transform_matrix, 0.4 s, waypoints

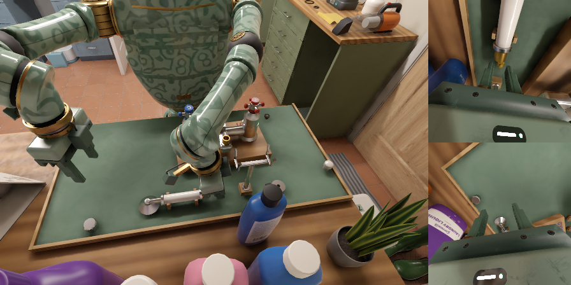R 578 -239 1038, 0 1 -100, -97 24 0, 54. L 628 56 934, 2 26 -97, -100 5 0, 25. Base. Camera 892 -19 1440, -63 13 -76, 17 98 3
right matrix: -0.244 -0.970 0.004 0.578 -0.970 0.244 0.008 -0.239 -0.009 -0.002 -1.000 1.038; gripper: 0.054
left matrix: -0.050 -0.999 0.016 0.628 -0.965 0.052 0.257 0.056 -0.258 -0.002 -0.966 0.934; gripper: 0.025
base: 0.000 0.000 0.000

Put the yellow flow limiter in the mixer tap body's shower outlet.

right matrix: -0.243 -0.970 0.005 0.578 -0.970 0.243 0.008 -0.238 -0.009 -0.003 -1.000 1.038
left matrix: -0.051 -0.999 0.016 0.628 -0.965 0.054 0.257 0.055 -0.257 -0.002 -0.966 0.933; gripper: 0.000
